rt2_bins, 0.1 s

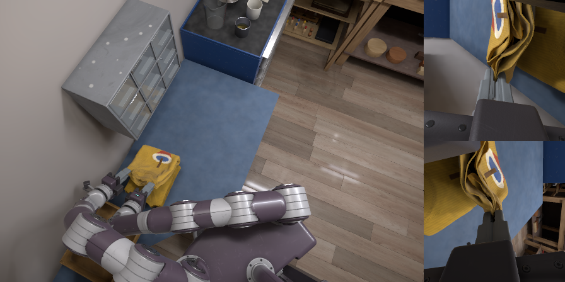R 421 165 964, 40 -65 -65, 32 -57 76, 4. L 537 218 952, 36 -70 -61, -31 53 -79, 5. Base. Camera 156 39 1957, 27 -19 -94, -58 -81 0

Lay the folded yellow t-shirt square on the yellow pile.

0 127 131 122 133 133 128 255 127 130 124 134 131 128 250 128 128 128
